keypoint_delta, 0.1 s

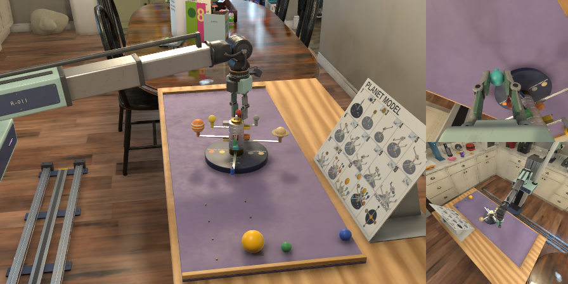R 76 724 1574, 2 100 -1, 74 -2 -67, 27. Camera 819, -1 47 88, 100 2 0

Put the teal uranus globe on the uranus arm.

R500500500488500512513500489
